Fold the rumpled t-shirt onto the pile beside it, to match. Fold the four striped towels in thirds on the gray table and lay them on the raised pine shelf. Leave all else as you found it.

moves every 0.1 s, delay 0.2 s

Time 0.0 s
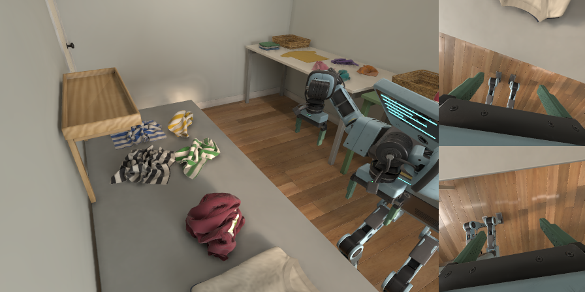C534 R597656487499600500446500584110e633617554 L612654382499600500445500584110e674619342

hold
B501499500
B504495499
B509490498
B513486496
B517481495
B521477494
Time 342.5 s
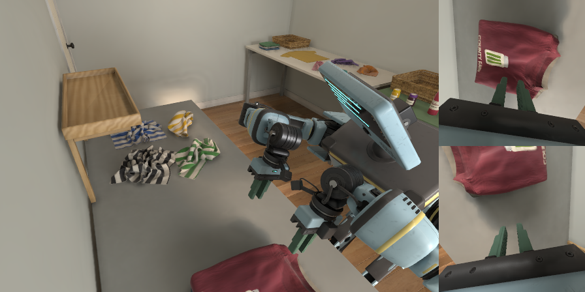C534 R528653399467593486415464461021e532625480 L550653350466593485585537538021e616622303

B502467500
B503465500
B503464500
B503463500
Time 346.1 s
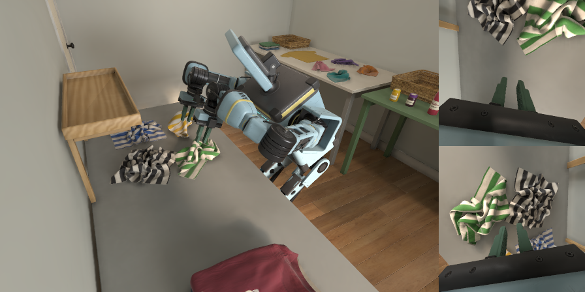C534 R459653522467593486415464461021e463625603 L481653473466593485585537538021e547622426

B501481500
B501483500
B501485500
B501486500
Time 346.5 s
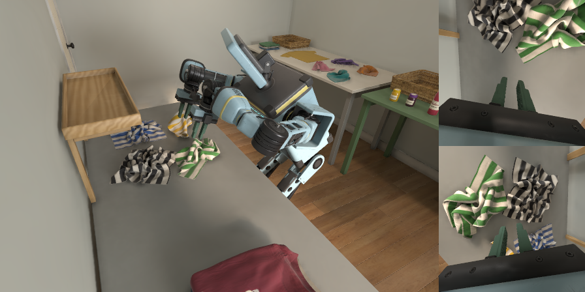C534 R455653530467593486415464461021e459625610 L477653481466593485585537538021e543622434

B501488500
B501490500
B501492500
B500494500
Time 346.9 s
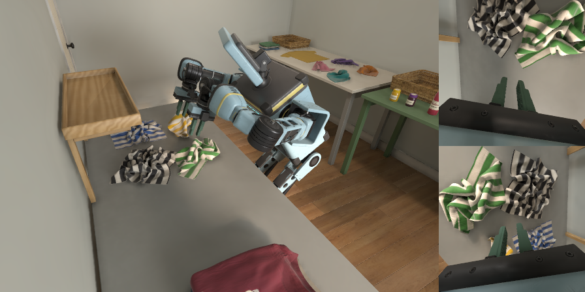C534 R452653535467593486415464461021e457625615 L474653486466593485585537538021e540622438

B500496500
hold
hold
hold
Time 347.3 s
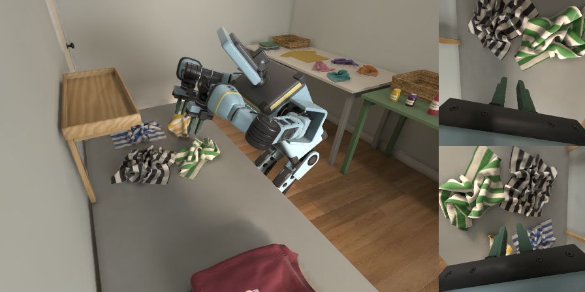C534 R451653537467593486415464461021e456625617 L473653488466593485585537538021e539622440

hold
hold
R498506502501500497504 L501506497502495497504
R496513503503500494508 L501513493504490494508
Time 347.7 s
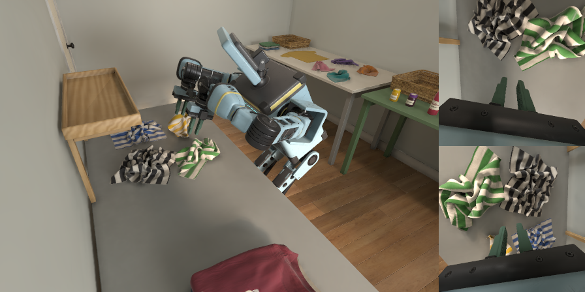C534 R451653537467593486415464461021e456625617 L473653488466593485585537538021e539622440

R495516504503500492500 L501516492505489493500
R495515504503500492504 L501515493505489493504
R496514504503501493500 L502515492505488493500
R496515503503501493504 L502515493505488494504
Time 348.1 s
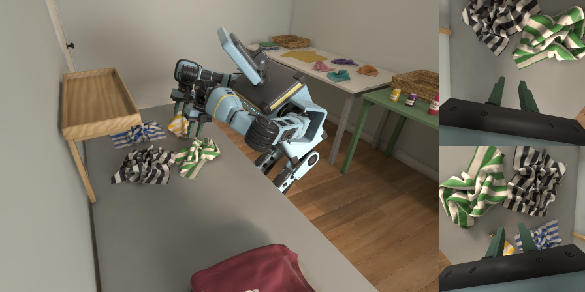C534 R450658538476596489412473460033e455629617 L474658485476596487581528551033e538625439

R496515503503500492500 L502516492505489494500
R496515504504500492504 L502515492505489493504
R496515504504500493500 L501514493505488493500
R496514504503500493504 L501515493505489493504
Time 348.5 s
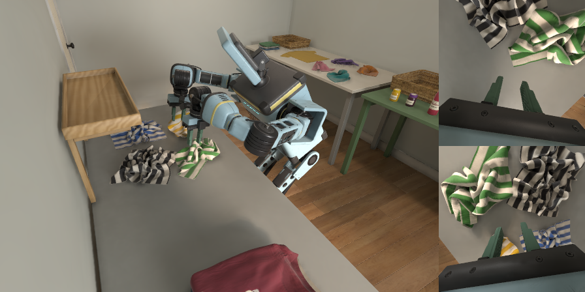C534 R448665540487599494410485459041e454633616 L475665482487599491573516566041e538629439

R495514504503500493500 L501515493505489493500
R495513504503501493500 L501514493505489494500
R498509502 L501508497503493497500
L501503499501498499500
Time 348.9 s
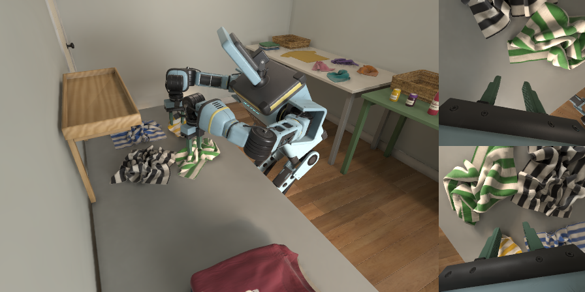C534 R446671541497600499409497459045e454637616 L475671479498600498562503579045e538634438

R500499500500500500500
R500499500
R500500500 L499502500500499500500e501497500
L495515500501496500500
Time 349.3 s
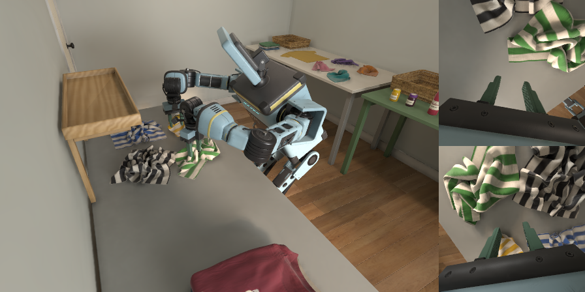C534 R446672542500600500409500460045e454637615 L475672478500600500559500581045e538634438

L492529501501493499496
L491536501501492499500
L491534501501491500500
L493531500502491500500
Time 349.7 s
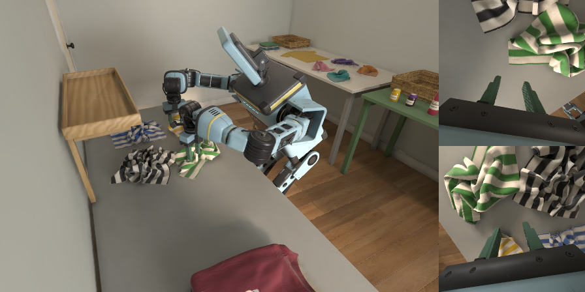C534 R446672542500600500409500460045e454637615 L473681479501600501553499585041e536639438

L494528500502491499497
L496526500501491499500e497510502
L498524501501492500500e501508499
L499522501501495500500
